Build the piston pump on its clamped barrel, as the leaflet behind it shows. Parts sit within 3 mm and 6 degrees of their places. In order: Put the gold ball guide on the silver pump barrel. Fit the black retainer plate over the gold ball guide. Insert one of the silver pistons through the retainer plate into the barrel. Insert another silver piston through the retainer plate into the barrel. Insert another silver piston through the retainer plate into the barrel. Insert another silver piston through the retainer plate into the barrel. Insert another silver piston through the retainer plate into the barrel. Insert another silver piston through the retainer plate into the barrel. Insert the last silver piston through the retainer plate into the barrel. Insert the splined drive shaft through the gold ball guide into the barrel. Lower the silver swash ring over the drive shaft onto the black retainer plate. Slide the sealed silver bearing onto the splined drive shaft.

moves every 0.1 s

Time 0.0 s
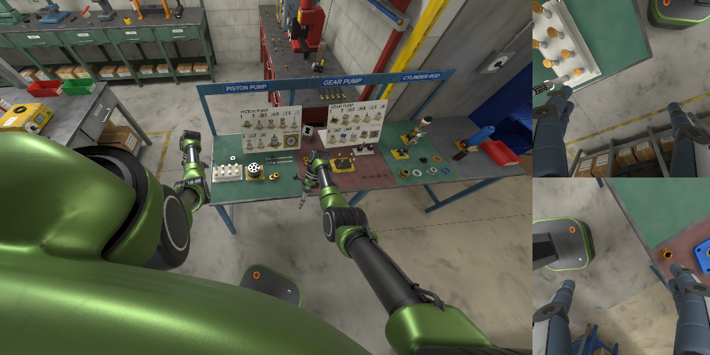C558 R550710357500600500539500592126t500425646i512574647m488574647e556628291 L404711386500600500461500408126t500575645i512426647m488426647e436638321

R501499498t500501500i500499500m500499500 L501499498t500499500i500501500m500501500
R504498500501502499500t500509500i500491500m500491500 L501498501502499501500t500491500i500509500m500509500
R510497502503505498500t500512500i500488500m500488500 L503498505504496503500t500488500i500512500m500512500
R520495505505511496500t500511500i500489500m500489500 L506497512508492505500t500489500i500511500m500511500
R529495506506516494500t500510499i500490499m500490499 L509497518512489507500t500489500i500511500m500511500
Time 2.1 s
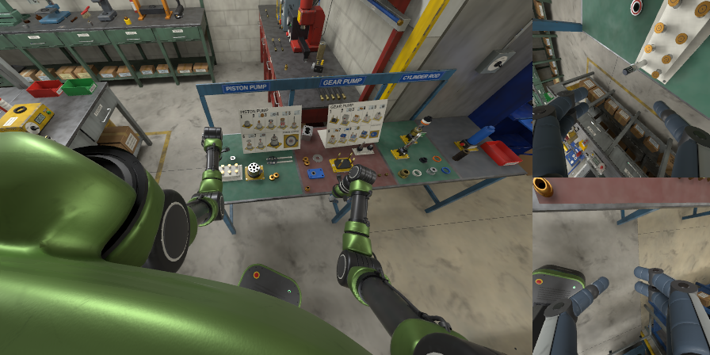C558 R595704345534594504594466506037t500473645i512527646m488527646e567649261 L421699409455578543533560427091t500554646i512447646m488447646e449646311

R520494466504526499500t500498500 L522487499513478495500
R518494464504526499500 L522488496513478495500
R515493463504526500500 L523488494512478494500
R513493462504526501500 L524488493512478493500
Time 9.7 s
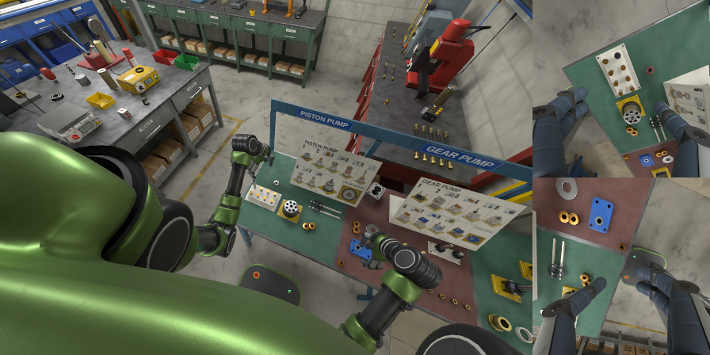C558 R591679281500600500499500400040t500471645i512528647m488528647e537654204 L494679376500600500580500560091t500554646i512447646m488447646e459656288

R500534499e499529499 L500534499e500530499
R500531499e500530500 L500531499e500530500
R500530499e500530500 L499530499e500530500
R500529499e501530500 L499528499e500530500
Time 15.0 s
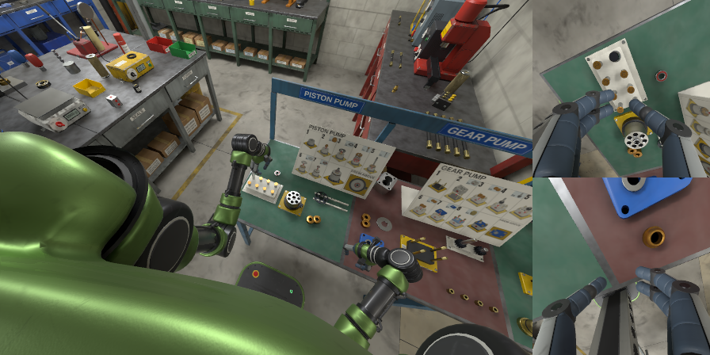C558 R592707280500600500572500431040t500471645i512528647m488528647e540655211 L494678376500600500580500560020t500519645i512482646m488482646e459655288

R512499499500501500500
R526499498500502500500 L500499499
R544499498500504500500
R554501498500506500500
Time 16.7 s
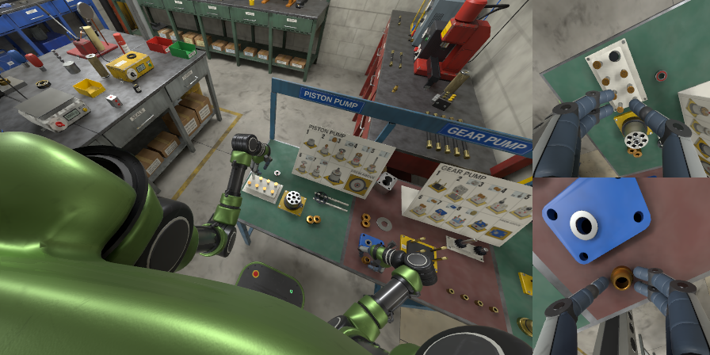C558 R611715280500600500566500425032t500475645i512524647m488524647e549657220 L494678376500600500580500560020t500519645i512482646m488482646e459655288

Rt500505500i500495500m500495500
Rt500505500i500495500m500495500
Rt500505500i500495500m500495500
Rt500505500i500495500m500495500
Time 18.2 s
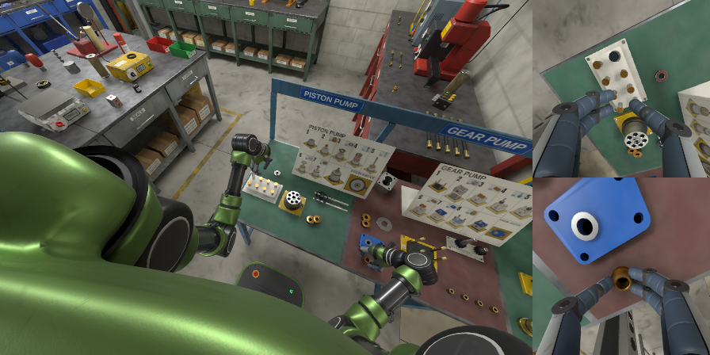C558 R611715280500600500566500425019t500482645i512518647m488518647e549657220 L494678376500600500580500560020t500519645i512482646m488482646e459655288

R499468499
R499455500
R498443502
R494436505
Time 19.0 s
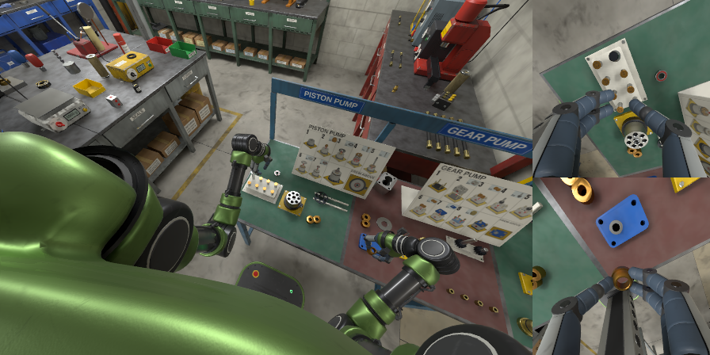C558 R604687286501600500566500425019t500482645i512518647m488518647e551657221 L494678376500600500580500560020t500519645i512482646m488482646e459655288

R447489547
R445496548
R444500549
R444502549
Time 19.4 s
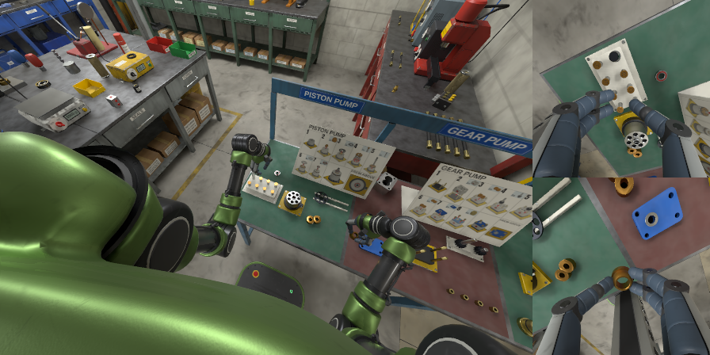C558 R588684301501600499566499425019t500482645i512518647m488518647e553657221 L494678376500600500580500560020t500519645i512482646m488482646e459655288

R444502549
R444502549
R445502549
R445503549
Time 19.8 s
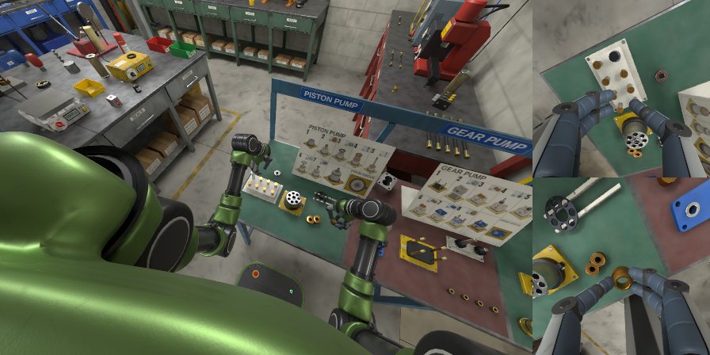C558 R571685316501600499566499425019t500482645i512518647m488518647e556657226 L494678375500600500580500560020t500519645i512482646m488482646e459655288

R445503549
R444503549
R444503549
R445503549
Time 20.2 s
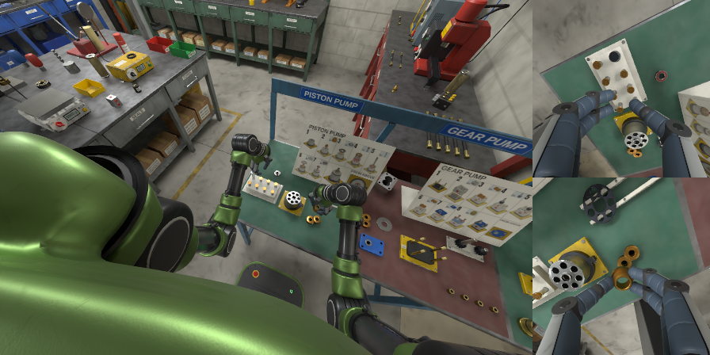C558 R556686329501600499566499425019t500482645i512518647m488518647e556656236 L494678375500600500580500560020t500519645i512482646m488482646e459655287

R446507548
R450510545
R460516535t500510497i500489496m500489496
R471519525
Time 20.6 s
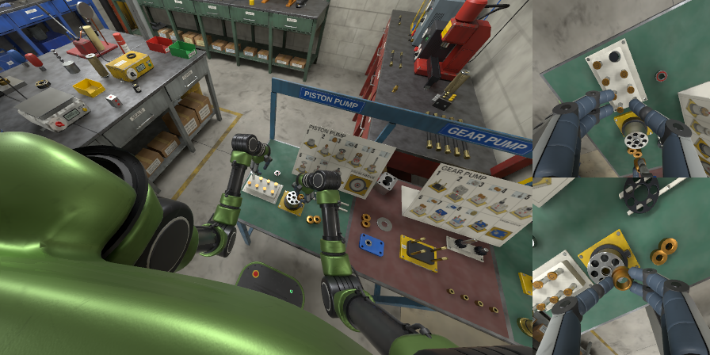C558 R538689346500600500566499425019t500482645i512518647m488518647e554654248 L494678375500600499580500560020t500519645i512482646m488482646e459655287

R484516513
R492509506
hold
hold
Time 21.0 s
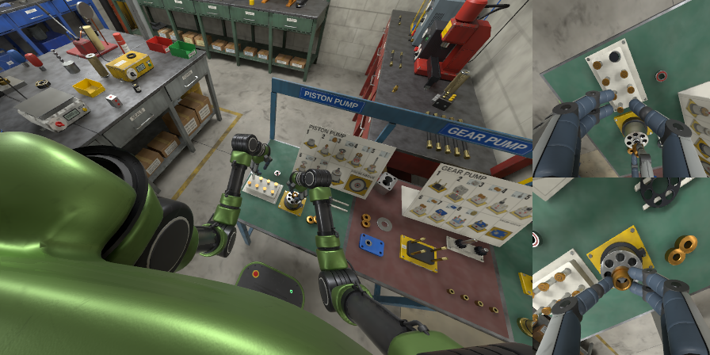C558 R534693349500600500566500425019t500482645i512518646m488517647e553653251 L494678375500600499580500560020t500519645i512482646m488482646e459655287

hold
R500504499
R499509498499500500500
R499512498
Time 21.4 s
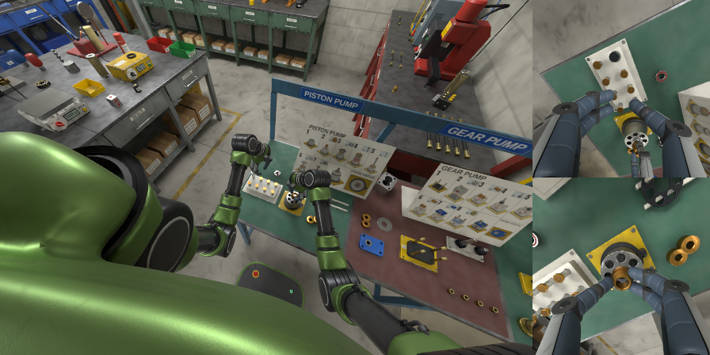C558 R534695349500600500566500425019t500482645i512518646m488517647e553653251 L494678375500600499580500560020t500519645i512482646m488482646e459655287

R499512498
R500510499
R500508499
R500505499
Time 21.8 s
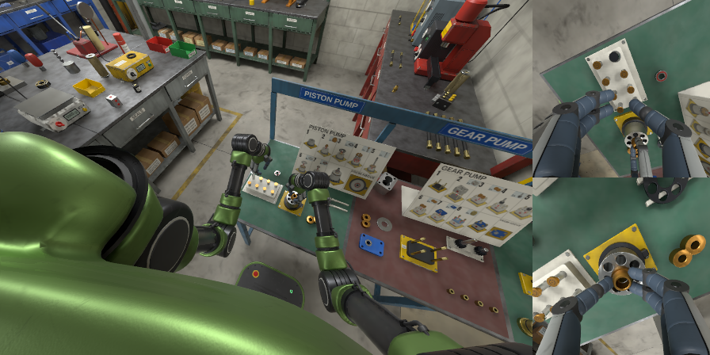C558 R534698349500600499566499425019t500482645i512518646m488517646e553653251 L494678375500600499580500560020t500519645i512482646m488482646e459655287

hold
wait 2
R500500499t500506498i500495498m500495498
R500498499t500501500i500500501m500500501
R500494499t500498500i500502500m500502500
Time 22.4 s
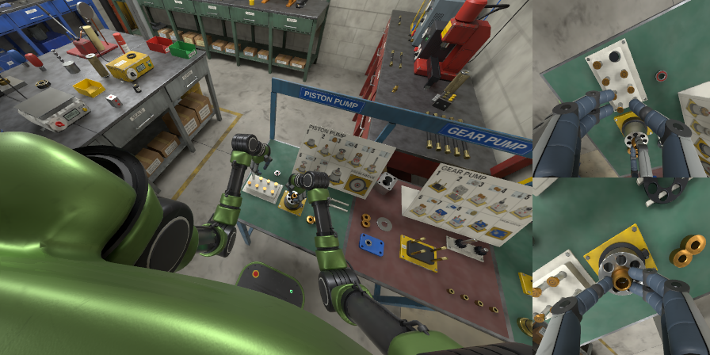C558 R534698349500600499566499425020t500481645i512518646m488518646e553653251 L494678375500600499580500560020t500519645i512482646m488482646e459655287

R502491499500501500500t500497500i500503500m500503500
R511490500500503500500t500496499i500504499m500504499
R524492503500506500500t500492500i500508500m500508500
R541498506500510500500t500485500i500515500m500515500
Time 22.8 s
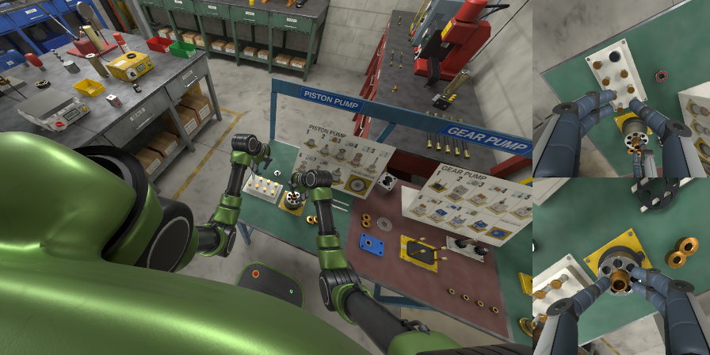C558 R538695350500600499563499422032t500475645i512524646m488524646e553653251 L494678375500600499580500560020t500519645i512482646m488482646e459655287

R556504509501513500500t500478500i500522500m500522500
R565509511501514500500t500480500i500520500m500520500
R570512512501514500500t500487500
R570515512501514500500
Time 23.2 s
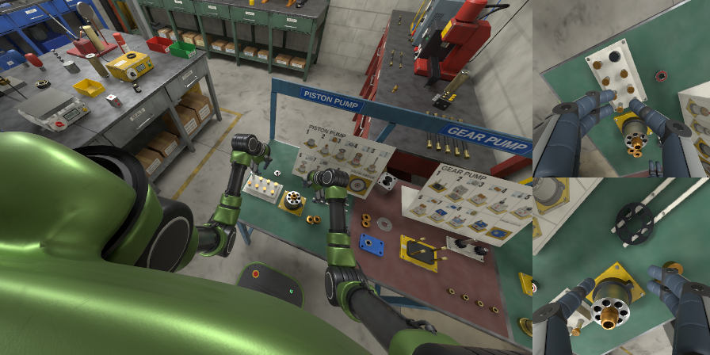C558 R554697353500600499553500415072t500455645i512544647m488543647e557652253 L494678375500600499580500560020t500519645i512482646m488482646e459655287

R566516510500514500500
R552516508501514500500
R536514505501513499500
R520510502501509499500
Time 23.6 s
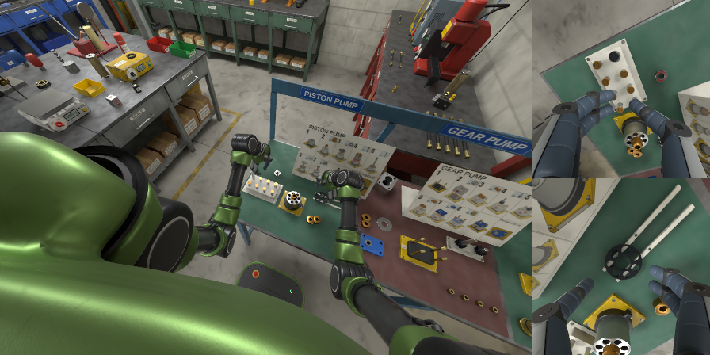C558 R572703356499600500538500408075t500453645i512546646m488546647e561651255 L494678375500600499580500560020t500519645i512482646m488482646e459655287

hold
hold
R500500499500501500500
hold
hold
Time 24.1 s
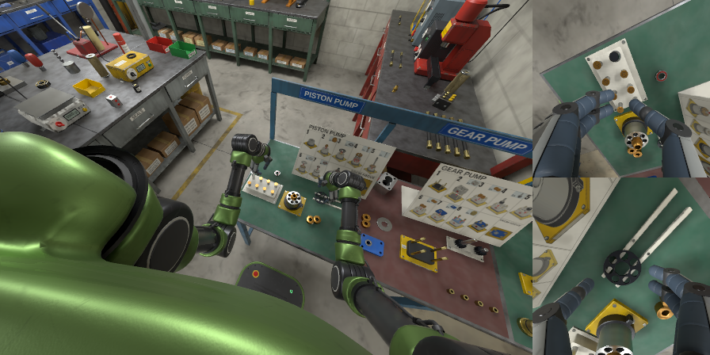C558 R574704357500600500536500407075t500453645i512546646m488546647e562651255 L494678375500600499580500560020t500519645i512482646m488482646e459655287

R500507498
R500515497
R499522496
R499524497
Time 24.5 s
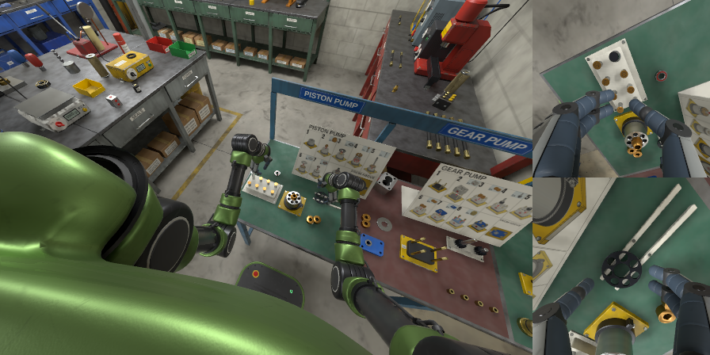C558 R574707356500600500535500407075t500453645i512546646m488546647e562651255 L494678375500600499580500560020t500519645i512482646m488482646e459655287

R499522498
R500518499
R500511499
hold
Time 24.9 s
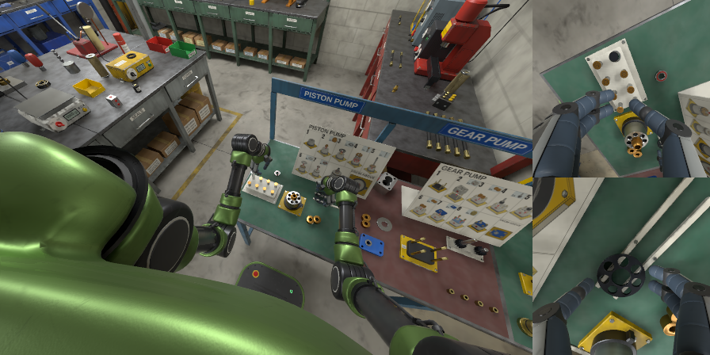C558 R574714356499600500536500407075t500453645i512546646m488546647e562651255 L494678375500600499580500560020t500519645i512482646m488482646e459655287

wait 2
R500500499
hold
Rt500504500i500496500m500496500
Rt500505500i500495500m500495500
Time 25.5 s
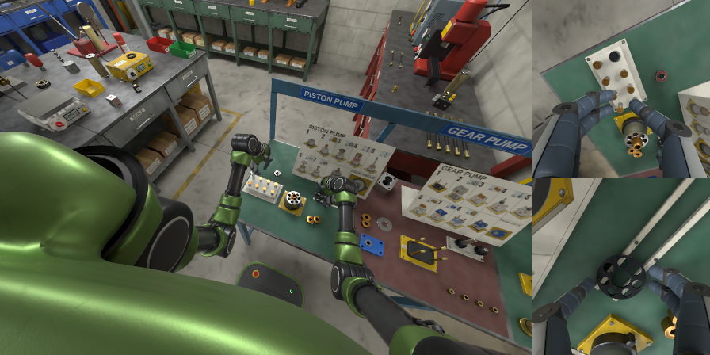C558 R574714356500600500536500407073t500455645i512545646m488544647e562651255 L494678375500600499580500560020t500519645i512482646m488482646e459655287

Rt500505500i500495500m500495500
Rt500505500i500500501m500495500
Rt500505500i500502500m500495500
Rt500505500i500503500m500495500
Rt500501500m500499500
Rt500505500i500494500m500496500
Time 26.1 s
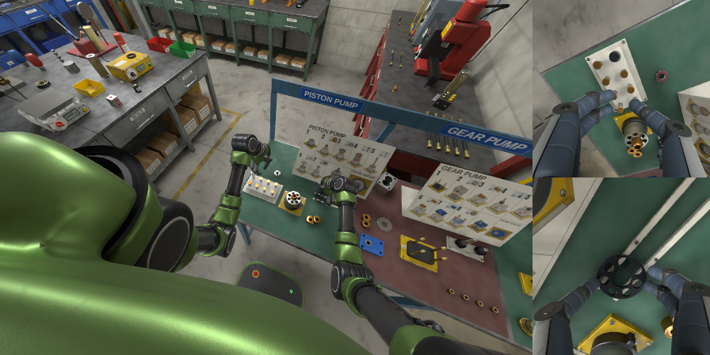C558 R574714356500600500536500407064t500461646i512545647m488539647e562651255 L494678375500600499580500560020t500519645i512482646m488482646e459655287

Ri500494500
Rt500506500i500494500
Rt500506499i500495499m500494499
Rt500507498i500495499m500493499
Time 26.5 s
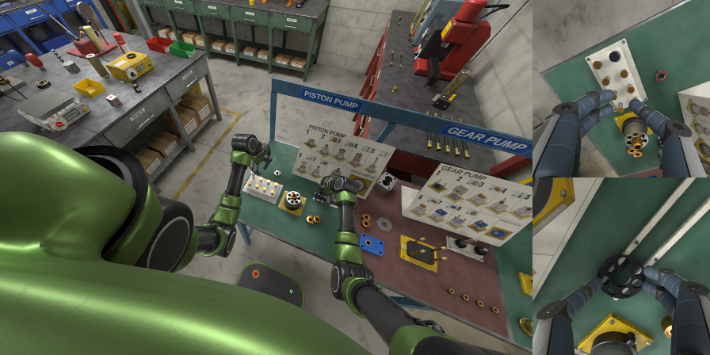C558 R574714356500600500536500407054t500466645i512538646m488536646e562651255 L494678375500600500580500560020t500519645i512482646m488482646e459655287

Rt500507498i500494499m500492499
Rt500507499i500494500m500492500
Rt500508499i500494500m500491499
R500500499t500509499i500494500m500490499
R500494499t500510499
R500486499500498500500t500511498i500493499m500489498
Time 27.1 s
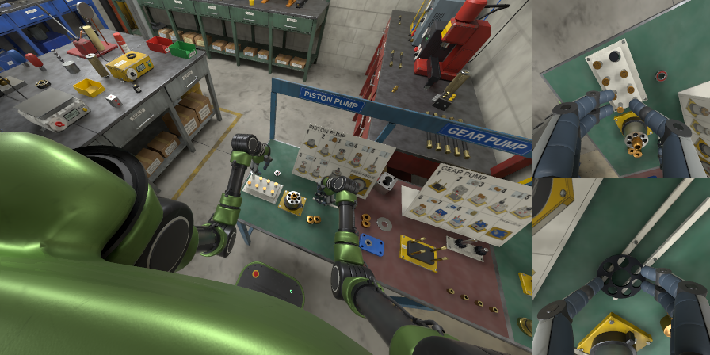C558 R574714356500600500536500407051t500467645i512535646m488535647e562651255 L494678375500600499580500560020t500519645i512482646m488482646e459655287

R498474499500494500500
R494465498500489500500t500513497i500491499m500488498
R480460495501484500500
R464459492500482500500t500515497i500490499m500486498
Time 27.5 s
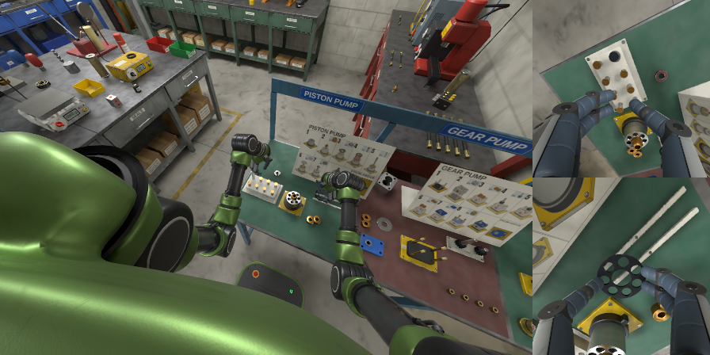C558 R571704355500600500546500411051t500467645i512535646m488535647e562651255 L494678375500600499580500560020t500519645i512482646m488482646e459655287

R450461490500482500500
R441465489500483500500t500516496i500489498m500485497
R437469488500484500500
R435473487500485500500
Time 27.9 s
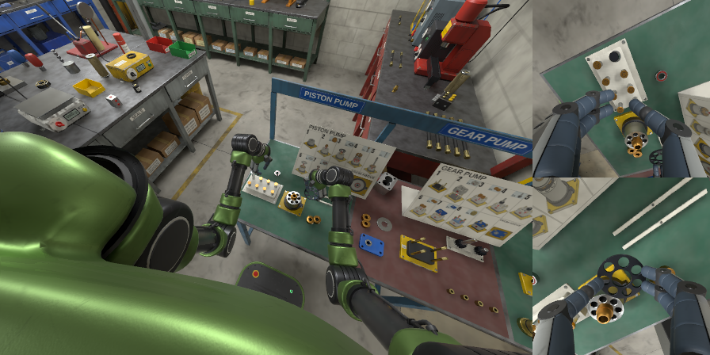C558 R553693352500600500561500421051t500467645i512535647m488535647e558652253 L494678375500600499580500560020t500519645i512482646m488482646e459655287

R437480487500483500500
R442488488500482500500
R457497491500483501500
R472504494500485501500
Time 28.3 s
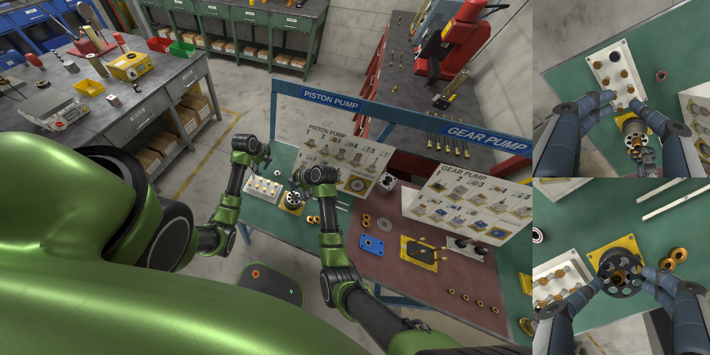C558 R537690349501600500575500433051t500467645i512535647m488535647e554652253 L494678375500600499580500560020t500519645i512482646m488482646e459655287

R486506497
hold
hold
hold
hold
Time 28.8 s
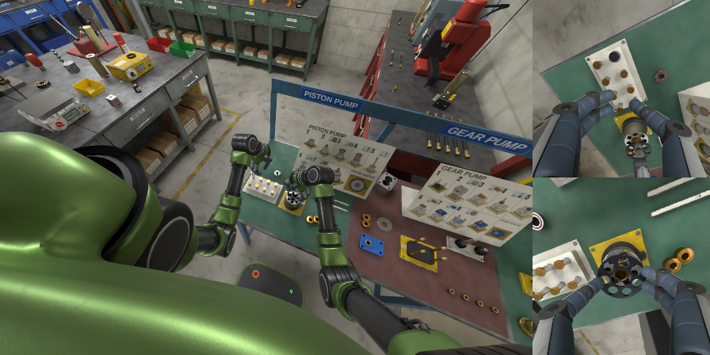C558 R534691349500600500579500438051t500467645i512535647m488535647e553652253 L494678375500600499580500560020t500519645i512482646m488482646e459655287

R501504498499499500500
R501509499499499499500
R501512499
R500512499
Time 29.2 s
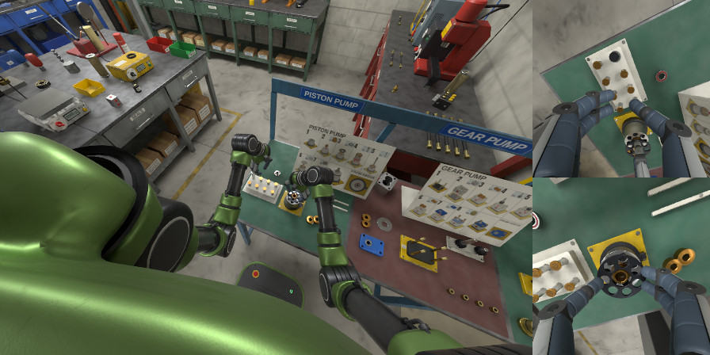C558 R534693349501600499579499439051t500467645i512535647m488535647e553652253 L494678375500600499580500560020t500519645i512482646m488482646e459655287

R500510499
R500509498
hold
hold
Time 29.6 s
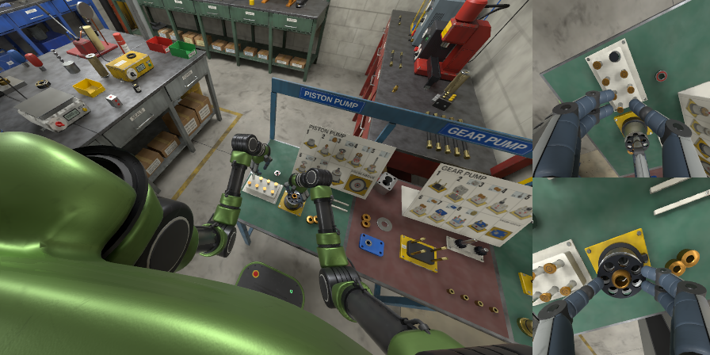C558 R534696349501600499579499439051t500467645i512535647m488535647e553652253 L494678375500600499580500560020t500519645i512482646m488482646e459655287

hold
R500500499t500515496m500485497 L506506493500499500500
R500498499t500510498i500493499m500490498 L512513486500497500500
R500494498t500499500i500500499m500499500 L520524477500496500500
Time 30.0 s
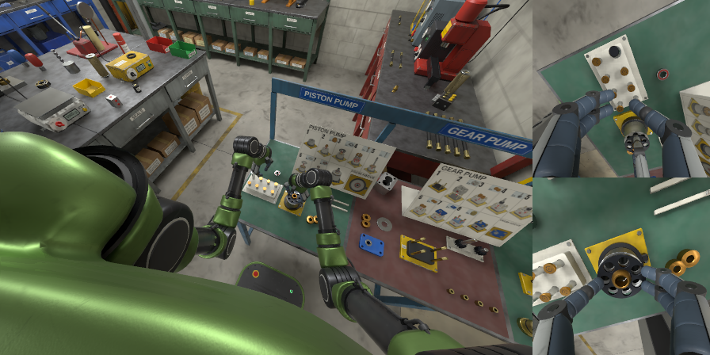C558 R534696349501600499579499439051t500467645i512535647m488535647e553652253 L496681373500600499579500562020t500519645i512482646m488482646e459655286

R500490497t500492501i500505500m500505500 L526531470501495500500
R500488494504502504500t500490501i500506500m500506500 L529536466501494500500
R500489491507503508500 L528538466501492500500
R500491486511505512500t500496500 L523534472500492500500
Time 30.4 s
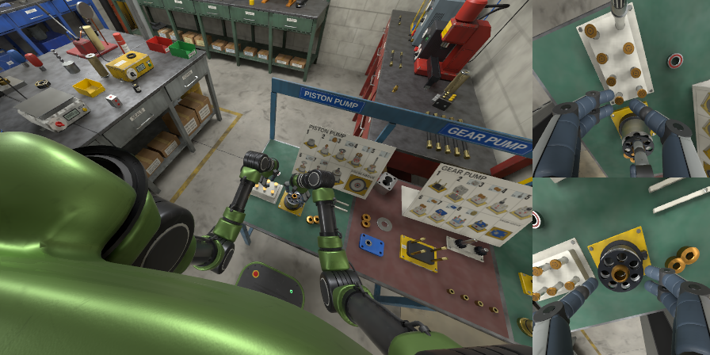C558 R534693348496600504578505438065t500458646i512541647m488540647e554653251 L504692364500600500574500567020t500519645i512482646m488482646e458657276

R499491483515506515500i500501500 L517528480500492500500
R499492480517507517500 L510518488500494500500
R499492479518508519500
R499493478518508519500
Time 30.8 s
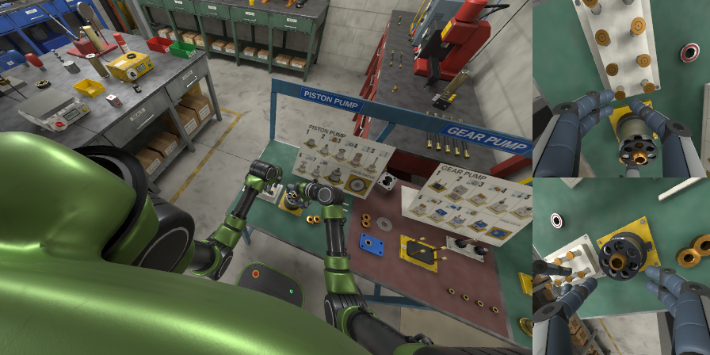C558 R533691343480596521570530435066t500458646i512541647m488541647e555656236 L507698360500600500570501571020t500519645i512482646m488482646e456657272

R498493478518508519500
R498494479517507519500 L500500499
R498494480517507518500
R499495482514507516500
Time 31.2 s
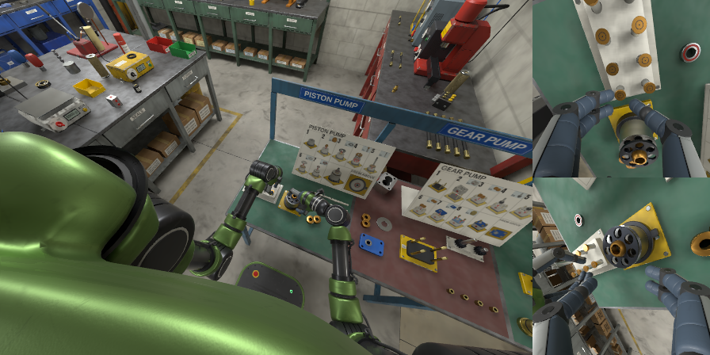C558 R532689337464584540557554438066t500458646i512541647m488541647e555657220 L508698360500600500570500572020t500519645i512482646m488482646e456657272

R500496485512506513500
hold
R500498495
hold
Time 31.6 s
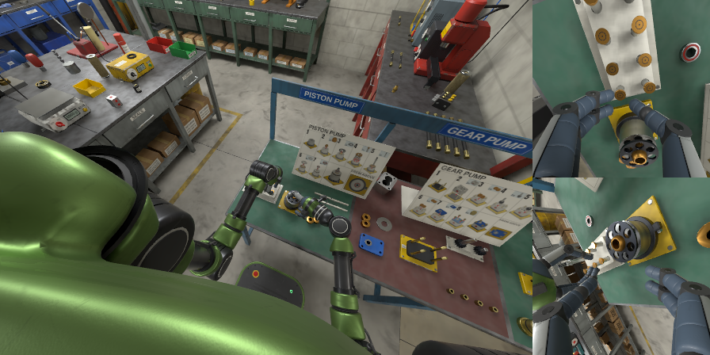C558 R532688335459577548549564441066t500458646i512541647m488541647e553656212 L508698360500600500570500572020t500519645i512482646m488482646e456657272

hold
hold
Rt500504500i500496500m500496500 L500506499
Rt500512500i500488500m500488500 L500512498
Ri500488500 L500517498
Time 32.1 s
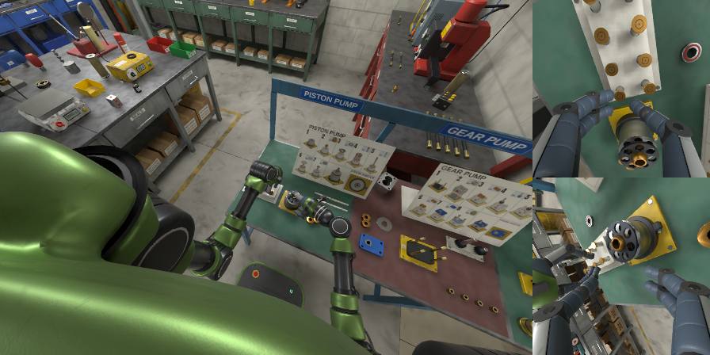C558 R532688334458577548549564441059t500461646i512538647m488538647e553656211 L508699360500600500570500572020t500519645i512482646m488482646e456657272

Rt500512500i500488500m500488500 L500516499
Rt500513500i500488500m500487500 L500511499
Rt500513500i500488500m500487500
Rt500513500i500488500m500487500
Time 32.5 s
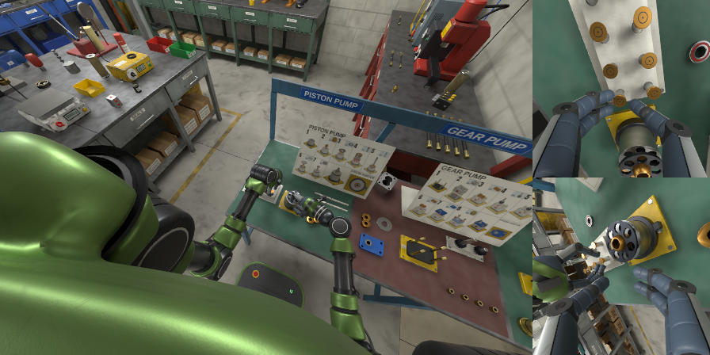C558 R532688334458577548549564441029t500477646i512523647m488523647e553656211 L508703360500600500570500572020t500519645i512482646m488482646e456657272

Ri500488500m500488500
Rt500505498i500496499m500495498
Rt500504500i500497500m500496500
Rt500504499i500497499m500496499 Lt500496500i500503500m500503500
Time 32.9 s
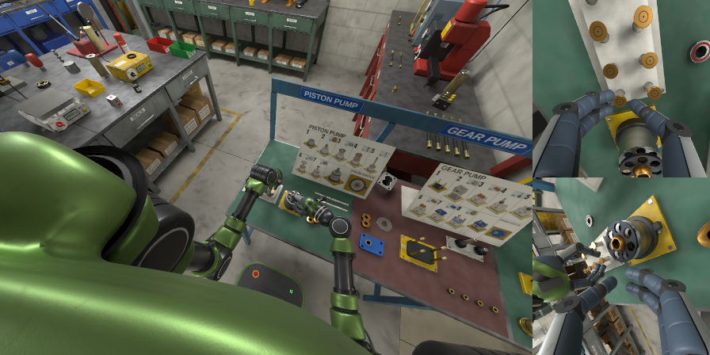C558 R532688334458577548549564441011t500486645i512514646m488513646e553656211 L508704360500600500570500572020t500519645i512482646m488482646e456657272

Rt500502500i500497500m500498500 Lt500495500i500504500m500504500
Rt500504499i500496499m500496499
Rt500510496i500492497m500493497 Lt500495500i500504500m500504500
Rt500502500i500499500m500498500 Lt500495500i500504500m500504500
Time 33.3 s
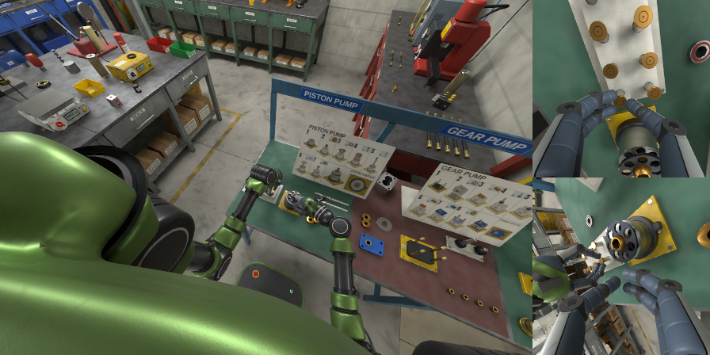C558 R532688334458577548549564441000t500493643i512508645m488508645e553656211 L508704360500600500570500572010t500514645i512486646m488486646e456657271

Rt500497501i500501501m500502501 Lt500495500i500504500m500504500
Lt500495500i500504500m500504500
Lt500501500i500504500m500504500
Li500505500m500501500
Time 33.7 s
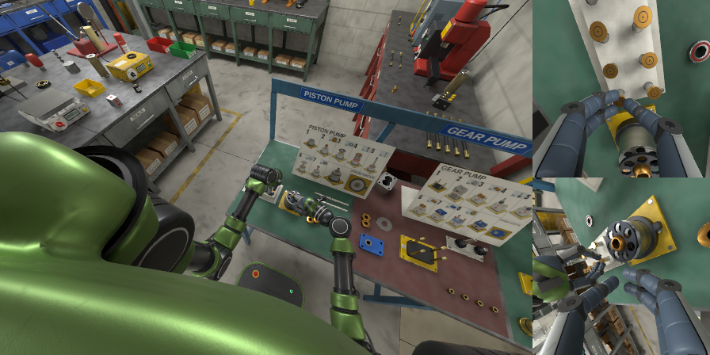C558 R532688334458577548549564441005t500488645i512511646m488510646e553656211 L508703360500600500570500572006t500512646i512489647m488489647e456657272

Lt500495498i500502499m500502499
Lt500491497i500502499m500502499
hold
Li500503498m500504498
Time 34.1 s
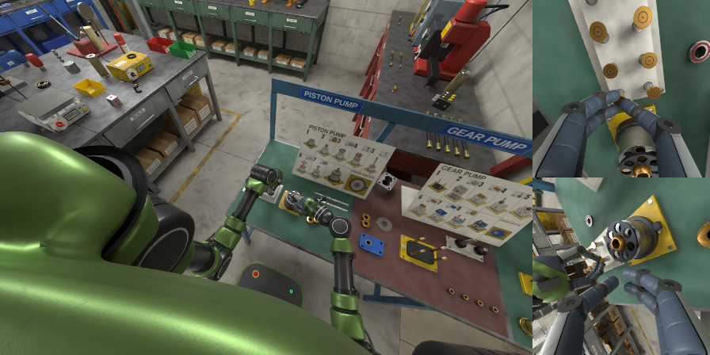C558 R532688335458577548549564441006t500488645i512511646m488511647e553656211 L508703360500600500570500572001t500507644i512490647m488489647e456657272

Lt500496498i500504498m500505498
Lt500495498i500505498
Lt500494498i500506498m500506498
Lt500493497m500507497
R499501500 L499499499i500507497
R499506507 L499494499t500492496i500508497m500508497
